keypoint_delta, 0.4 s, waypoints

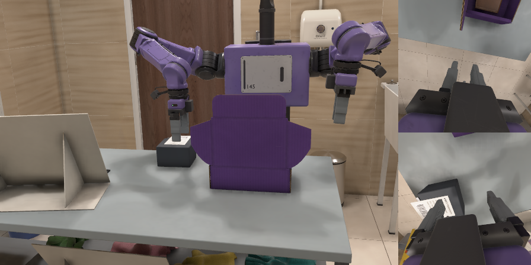R -77 364 1324, 1 100 -1, -23 0 -97, 94. L 370 269 1082, -9 100 2, 23 0 97, 30. Base. Camera 493, -1 26 96, 100 4 0

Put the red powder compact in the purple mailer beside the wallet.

R342506586499499503499501503 L500500500500500500500500500 B500500500
